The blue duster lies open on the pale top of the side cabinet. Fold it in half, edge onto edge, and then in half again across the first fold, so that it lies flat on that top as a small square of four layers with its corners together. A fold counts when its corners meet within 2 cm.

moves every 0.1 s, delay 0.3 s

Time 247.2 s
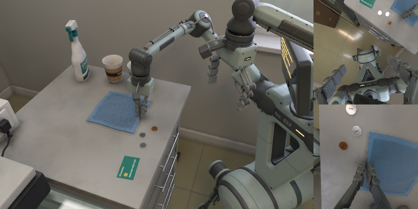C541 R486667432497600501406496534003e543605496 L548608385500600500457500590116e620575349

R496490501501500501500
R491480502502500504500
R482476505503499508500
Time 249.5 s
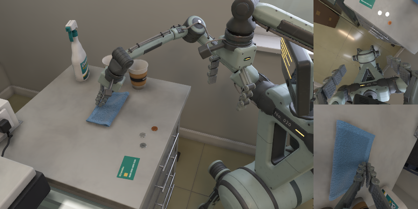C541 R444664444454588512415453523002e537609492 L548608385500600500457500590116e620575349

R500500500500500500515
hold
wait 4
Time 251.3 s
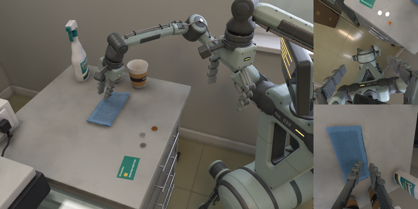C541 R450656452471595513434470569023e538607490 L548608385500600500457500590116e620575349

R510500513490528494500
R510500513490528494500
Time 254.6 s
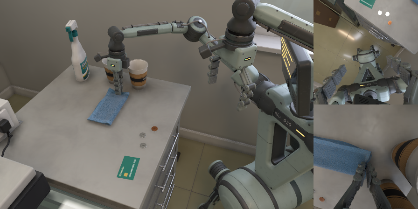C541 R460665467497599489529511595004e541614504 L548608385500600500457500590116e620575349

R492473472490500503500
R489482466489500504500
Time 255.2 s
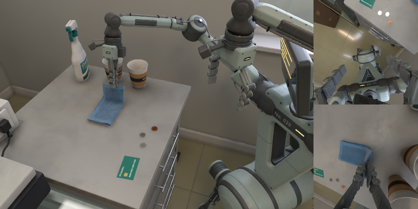C541 R456649453492596472528529591004e539611497 L548608385500600500457500590116e620575349

R493524476494500502500
R496526485496500501500
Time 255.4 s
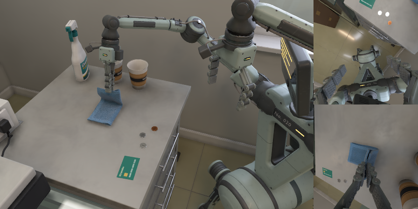C541 R453650444490593466527536589004e536612494 L548608385500600500457500590116e620575349

R498517494
hold
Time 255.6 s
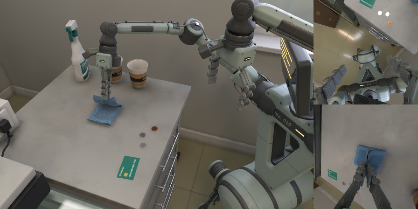C541 R451654437489592461527540588004e535614494 L548608385500600500457500590116e620575349

R500500500
hold
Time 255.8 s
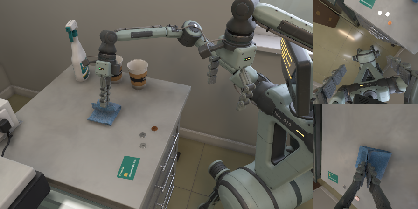C541 R451660435488591459527542587004e534616495 L548608385500600500457500590116e620575349

R500500499
R498500494499500500500
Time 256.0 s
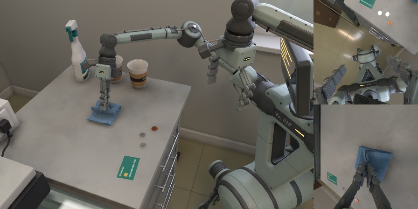C541 R450660435488590459527543586004e534616495 L548608385500600500457500590116e620575349

R496500487499499501500
R495501484499500501500
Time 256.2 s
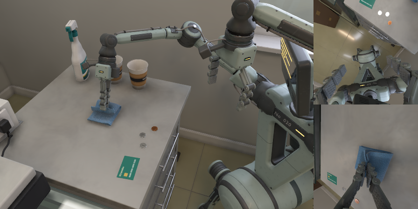C541 R450660435488590459527543586004e534616495 L548608385500600500457500590116e620575349

R496501485
R498500491
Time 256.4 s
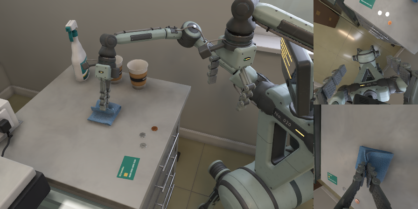C541 R450660433488590458526543586004e533616493 L548608385500600500457500590116e620575349

hold
R500500500
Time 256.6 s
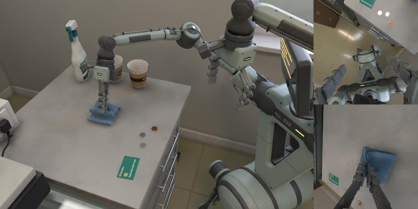C541 R449660428488590458526544586004e532615491 L548608385500600500457500590116e620575349

hold
hold
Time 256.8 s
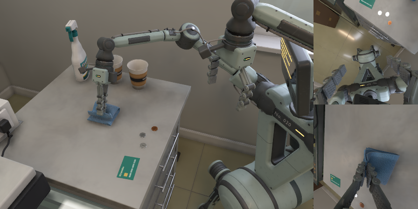C541 R448660428487590458526544586004e532615490 L548608385500600500457500590116e620575349

R501499501499498501500
R502498502500497501522
R502498502500498500500
hold
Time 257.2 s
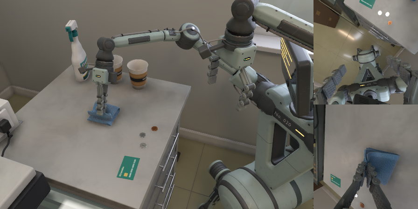C541 R449660428487590458526544586004e532616491 L548608385500600500457500590116e620575349

hold
hold
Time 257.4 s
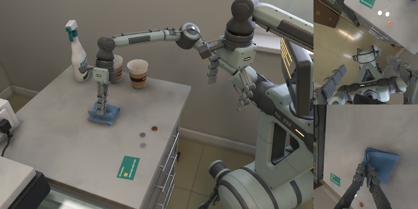C541 R449660428488590458523544587004e533616491 L548608385500600500457500590116e620575349

hold
hold
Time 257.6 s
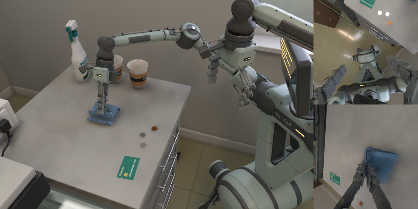C541 R449660428488590457523544587007e533616491 L548608385500600500457500590116e620575349

hold
R500499500500500500496
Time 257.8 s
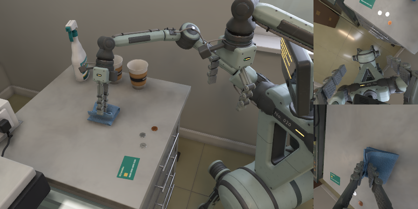C541 R449660428488590457523544587025e533616491 L548608385500600500457500590116e620575349

R501491498
R504484496500500500490
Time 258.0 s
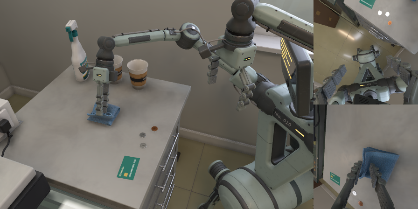C541 R449660428488590457523544587026e533616491 L548608385500600500457500590116e620575349

R508486493500500500487
R511494491500500500483
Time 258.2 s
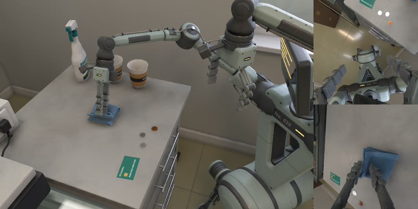C541 R449658428488590457524544586026e533615490 L547608385500600500457500590116e620575349

R511509492
R509520494
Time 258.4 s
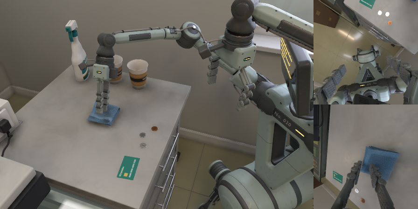C541 R452654426488590457523544586016e533614490 L548608385500600500457500590116e620575349

R505523497
R502519499
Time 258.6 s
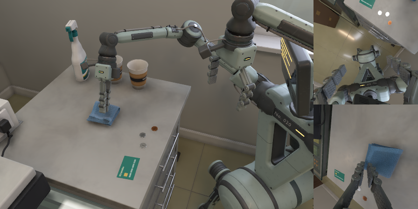C541 R454657424488590457523544587008e534613492 L548608385500600500457500590116e620575349

R500510500
R500504500500500500497
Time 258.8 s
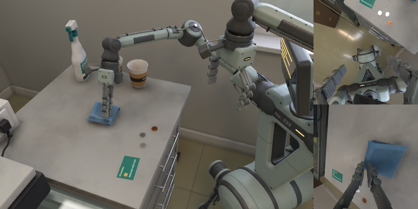C541 R455662424488590457524544586008e535614494 L548608385500600500457500590116e620575349

hold
hold
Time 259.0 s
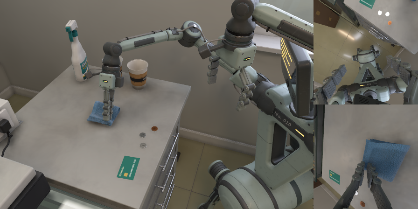C541 R455663424488590457523545586008e534615494 L548608385500600500457500590116e620575349

R500501500
R500500500500500500508
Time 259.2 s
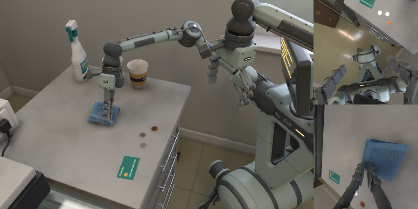C541 R455664424488590457523545586005e535615494 L548608385500600500457500590116e620575349

hold
hold
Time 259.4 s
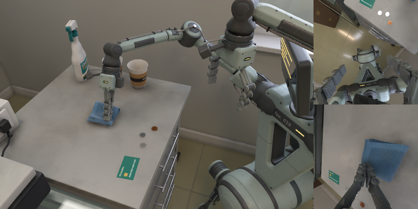C541 R455664424488590457523544586001e535615494 L548608385500600500457500590116e620575349

R502488499500500500507
R506475499500500500530
R513463499
R519457499500500500540
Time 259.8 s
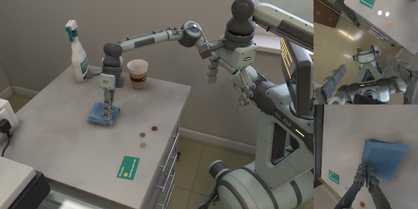C541 R455662424488590457524544586006e535615494 L547608385500600500457500590116e620575349

R525456498500500500540
R530458498500500499540
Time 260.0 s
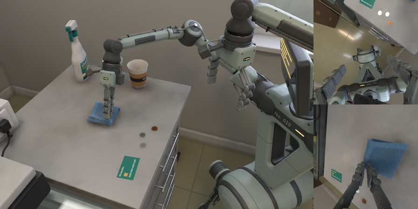C541 R457657424488590457524544586007e537612494 L548608385500600500457500590116e620575349

R531464498500500499540
R528472498500499500540
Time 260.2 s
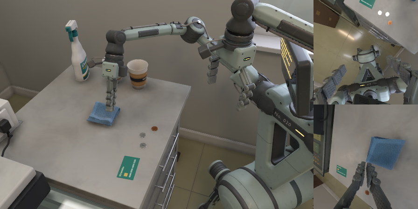C541 R463644423488589457524545586009e540608495 L548608385500600500457500590116e620575349

R516485499500499500540
R505495500500500499540
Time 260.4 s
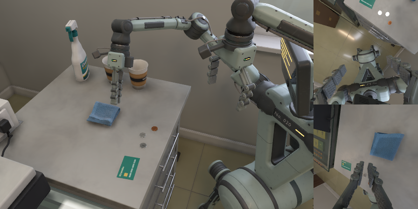C541 R470636423488589457524545586033e544605497 L548608385500600500457500590116e620575349

R500501500500500499540
R500501500500500500540
